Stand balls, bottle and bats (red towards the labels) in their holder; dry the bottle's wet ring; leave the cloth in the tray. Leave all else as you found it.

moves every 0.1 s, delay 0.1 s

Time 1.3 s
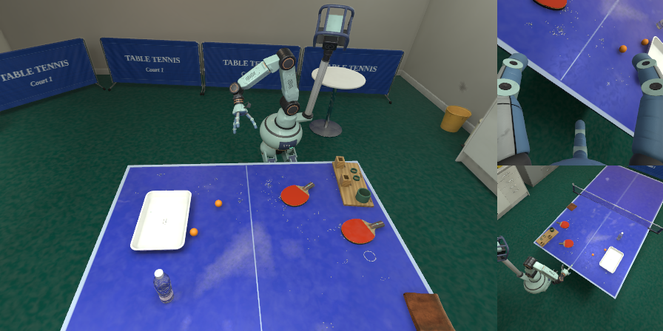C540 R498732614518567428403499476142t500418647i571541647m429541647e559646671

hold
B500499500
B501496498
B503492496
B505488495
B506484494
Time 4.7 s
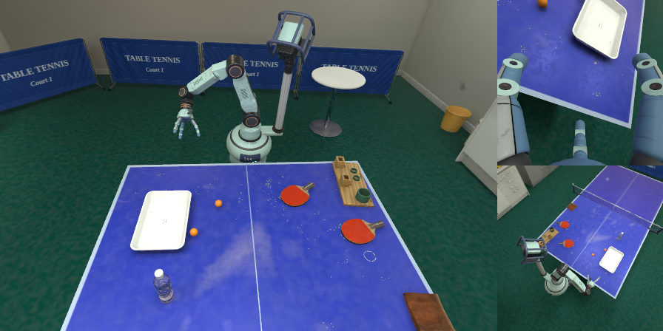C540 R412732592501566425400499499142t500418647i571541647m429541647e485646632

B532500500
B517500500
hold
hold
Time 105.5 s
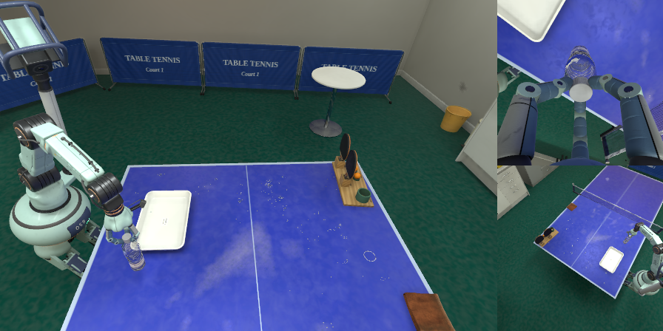C540 R394713399500600500522500402025t500480646i518510646m482510646e325634448

B496503494
B494504493
B493505492
B493506491
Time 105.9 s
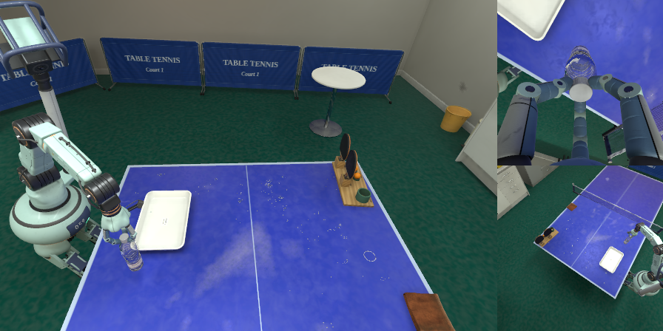C540 R392713399500600500520500402025t500480646i518510646m482510646e323634449

B493506490
B492506490
B492506489
B492506490
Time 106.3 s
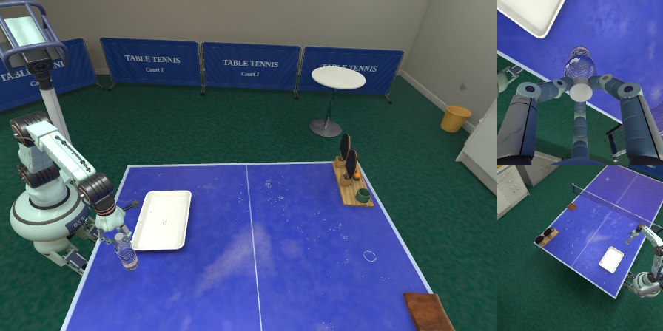C540 R387713399500600500517500402025t500480646i518510646m482510646e320634451

B492506490
B493506491
B494505492
B495504493
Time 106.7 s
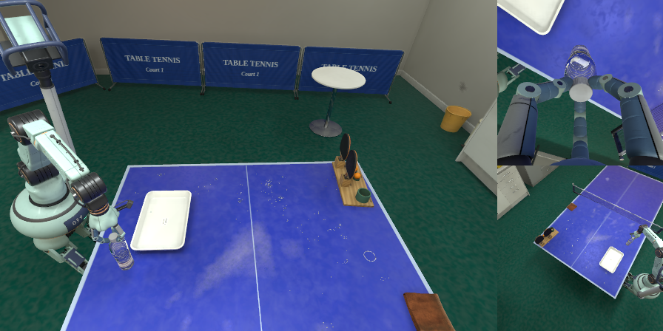C540 R382713399500600500514500401025t500480646i518510646m482510646e316634453

B496503494
B497502496
B498501498
hold
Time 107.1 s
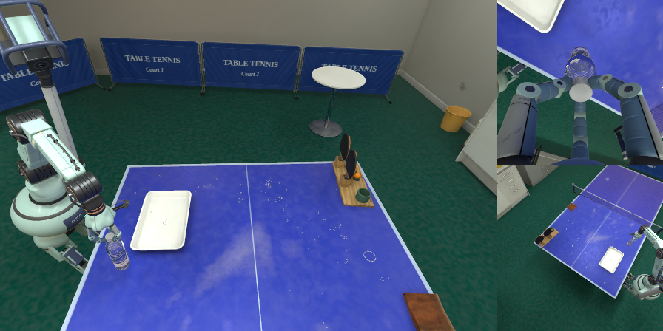C540 R379713399500600500513500401025t500480646i518510646m482510646e315634454

B499501499
B498502497
B496503495
B495503494
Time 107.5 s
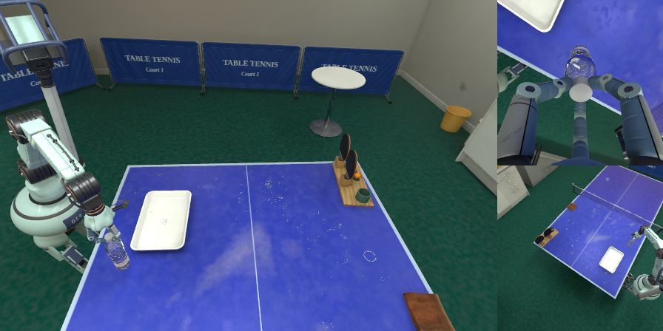C540 R378713399500600500512500401025t500480646i518510646m482510646e314634455

B494504493
B494505492
Ri478486486m521489488 B493506491
B492506490
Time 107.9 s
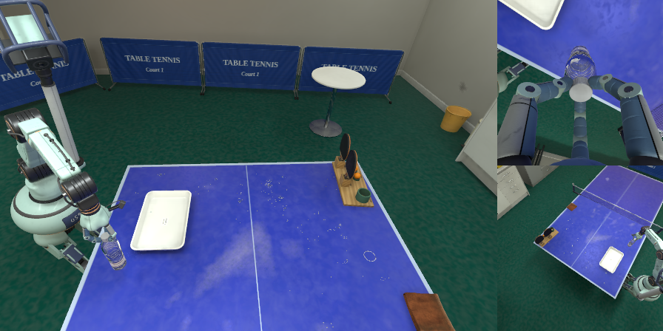C540 R374713400500600500510500401025t500480646i518510646m482510646e312634456

B492506490
B492506490
B492506490
B493506490
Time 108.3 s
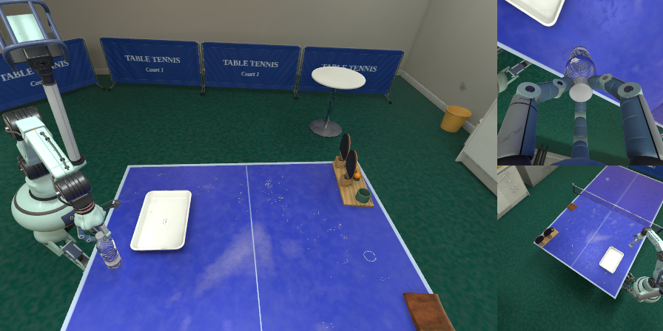C540 R370713400500600500507500400025t500480646i519510646m483511646e308634459

B493505491
B494505492
B495504493
B496503494
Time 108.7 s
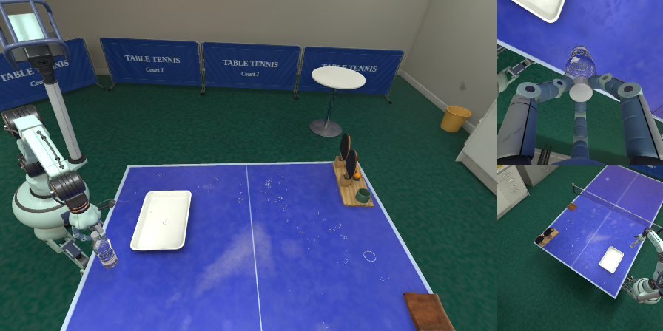C540 R366713401500600500505500400025t500480646i519510646m483511646e306634461

B497502496
B498502498
hold
Ri477488486m520488488 B499501499
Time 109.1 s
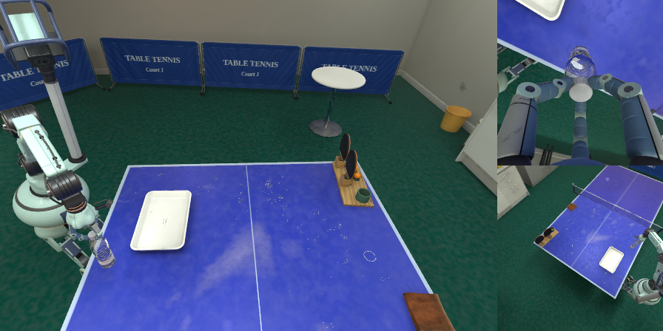C540 R363713401500600500503500400025t500480646i519510646m483511646e304634462

B498501497
B496502495
B495504494
R500499501 B494505493
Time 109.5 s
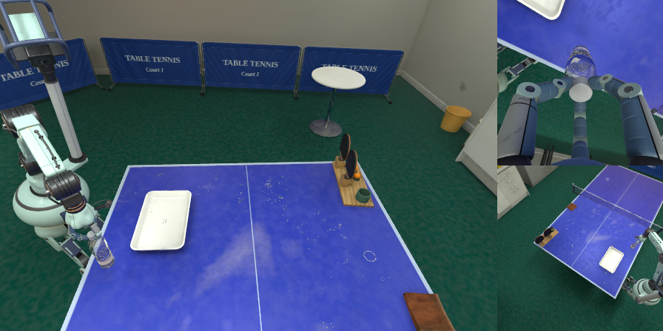C540 R362713401500600500502500400025t500480646i518511646m482510646e303634463

B494505491
B493505490
B492506490
B492506490
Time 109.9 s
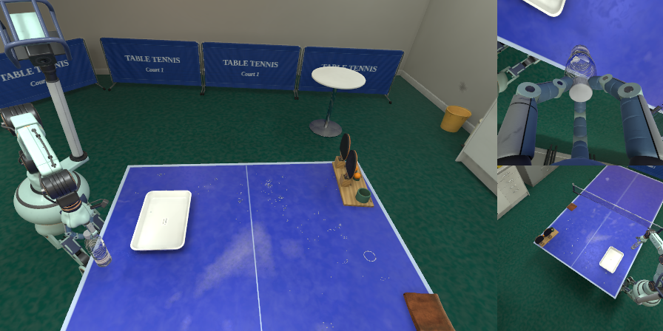C540 R358713402500600500500500400025t500480646i518511646m482510646e301634465

B492506490
B492506490
B492506490
B493506491
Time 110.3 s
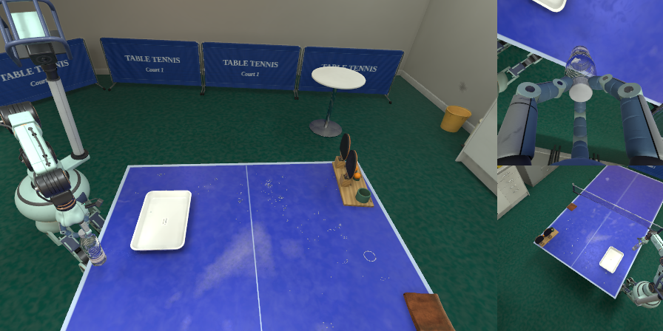C540 R353713404500600500497500400025t500480646i518511646m482510646e298634468

B494505492
B495504494
B496503495
B498502496
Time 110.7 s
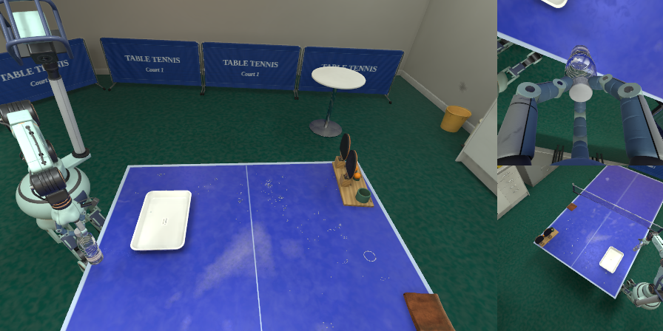C540 R349713405500600500494500400025t500480646i518511646m482510646e296634471

hold
B499500499
B497502497
Ri478486486m521489488 B495504494
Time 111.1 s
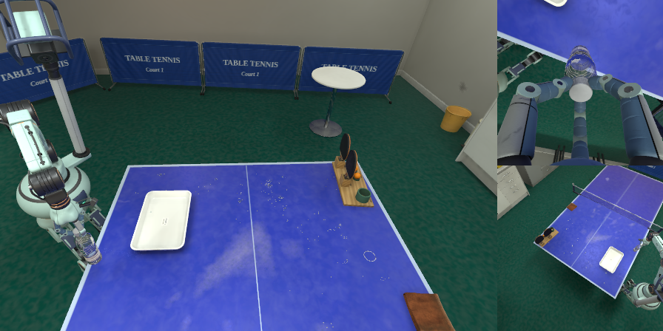C540 R348713405500600500493500400025t500480646i518511646m482510646e295634471

B495504493
B496502496
B497502499
B495505501
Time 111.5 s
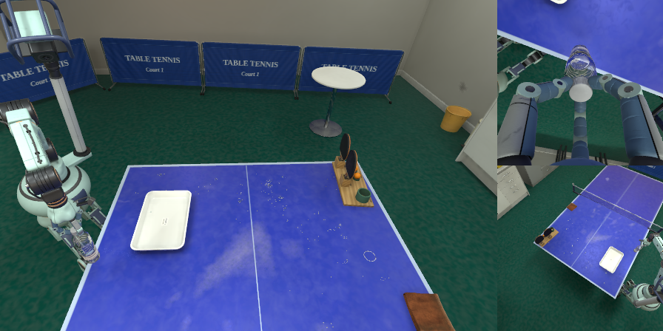C540 R345713406500600500492500400025t500480646i518510646m482510646e294634473

B490510501
B483516502
B478521502
B473525503
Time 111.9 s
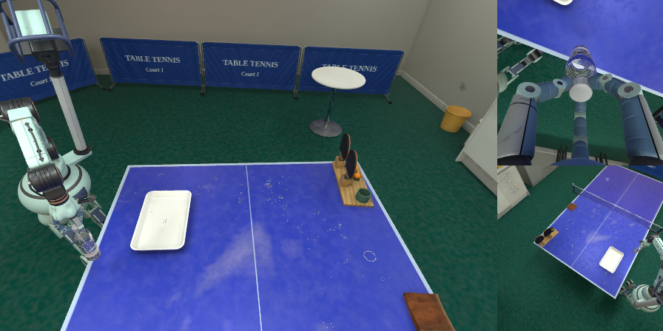C540 R345713409500600501492501400025t500480646i518510646m482510646e292634478

B469528503
B467531503
B465534504
B463535504
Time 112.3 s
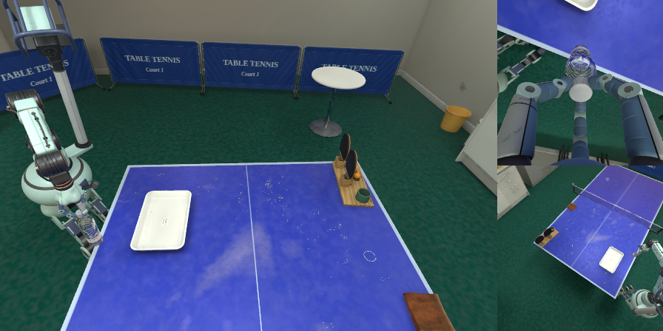C540 R340713429500600500493500400025t500480646i518510646m482510646e287634496

B461536504
B461536504
B461536504
B463534504
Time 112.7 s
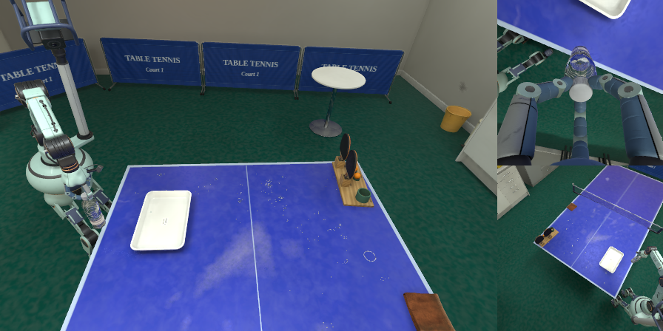C540 R334713452500600500494500400025t500480646i518510646m483510646e281634518

B465533504
B468530503
B472526503
B476522503
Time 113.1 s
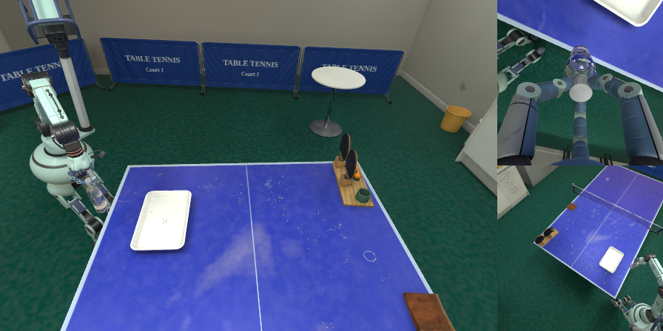C540 R329713474500600500495500400025t500480646i518510646m482510646e275634539

B481518502
B486513501
B491508501
B496504501
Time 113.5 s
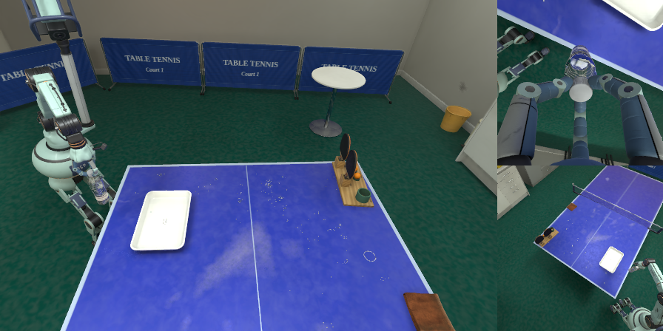C540 R326713486500600500496500400025t500480646i518510646m482510646e271634550

B500502500
B502504500
B502508500
B503512500
